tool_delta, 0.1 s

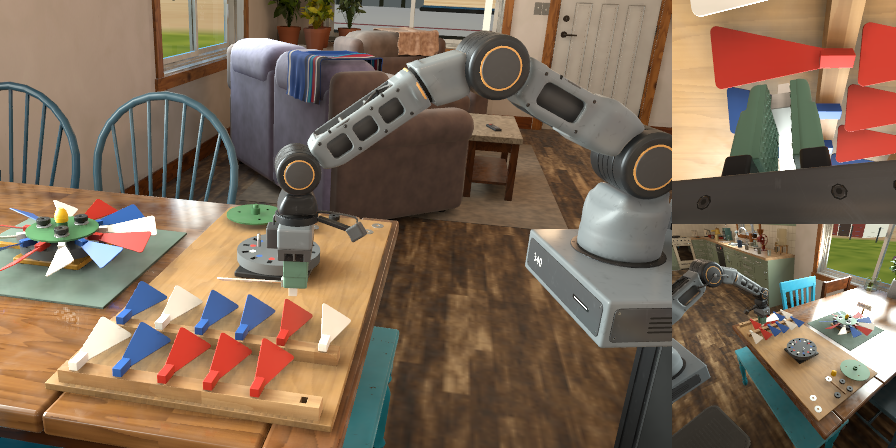R -48 465 983, 1 100 -1, -2 -1 -100, 13. Base. Camera 1353, 1 35 94, 100 -4 0

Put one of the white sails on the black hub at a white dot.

R492448500502500449487
